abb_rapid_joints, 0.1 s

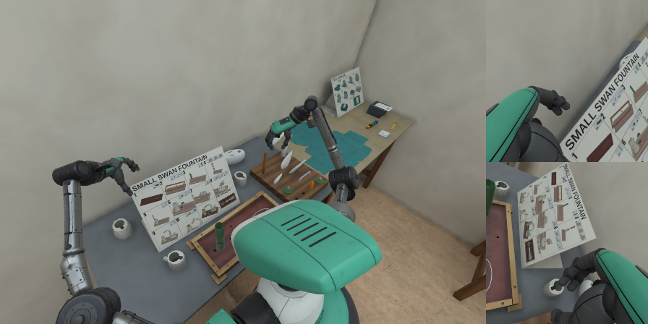R joints 81 71 -20 89 103 -108 -27, 459 -398 274, -1 0 -100, 65 76 -1, 31, tips 15 23 125, 23 69 125, 6 70 125, -10 40 66, -21 39 60. L joints 117 37 -75 61 112 -74 -3, 654 144 285, -9 -33 -94, -81 57 -12, 85, tips 15 4 125, 24 -97 126, 7 -97 125, -9 -40 66, -21 -39 60. Torso joints 170. Base. Camera 4 259 889, 52 -52 -67, -68 -73 4
T_ROB_R: MoveAbsJ [81.1,70.5,-19.8,89.4,102.7,-108.0,-26.6], vmax, fine, tool0;
T_ROB_R: g_MoveTo 31.5;
T_ROB_R: Set_thumb [15.2,23.3,124.8];
T_ROB_R: Set_index [23.4,69.5,125.5];
T_ROB_R: Set_middle [6.4,70.1,125.2];
T_ROB_R: Set_ring [-10.0,40.0,66.1];
T_ROB_R: Set_little [-21.5,38.9,59.7];
T_ROB_L: MoveAbsJ [117.0,37.2,-75.2,60.6,111.6,-74.1,-3.3], vmax, fine, tool0;
T_ROB_L: g_MoveTo 85.4;
T_ROB_L: Set_thumb [15.3,3.6,124.7];
T_ROB_L: Set_index [23.7,-96.9,125.7];
T_ROB_L: Set_middle [6.6,-96.8,125.4];
T_ROB_L: Set_ring [-9.4,-39.7,65.9];
T_ROB_L: Set_little [-21.4,-38.9,59.6];
Set_torso [169.9];
Set_base [0.0,0.0,0.0];

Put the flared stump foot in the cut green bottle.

T_ROB_R: g_MoveTo 31.3;
T_ROB_R: Set_thumb [15.3,23.4,124.8];
T_ROB_R: Set_index [23.4,69.4,125.5];
T_ROB_R: Set_middle [6.4,70.0,125.2];
T_ROB_R: Set_ring [-10.0,39.9,66.3];
T_ROB_R: Set_little [-21.2,38.9,59.8];
T_ROB_L: MoveAbsJ [113.1,40.0,-76.1,61.7,108.9,-69.0,2.0], vmax, fine, tool0;
T_ROB_L: g_MoveTo 85.3;
T_ROB_L: Set_thumb [15.4,3.9,124.8];
T_ROB_L: Set_index [23.5,-96.6,125.3];
T_ROB_L: Set_middle [6.5,-97.1,125.2];
T_ROB_L: Set_ring [-9.5,-39.9,65.3];
T_ROB_L: Set_little [-21.2,-38.9,59.6];
Set_base [-0.1,-0.1,0.0];
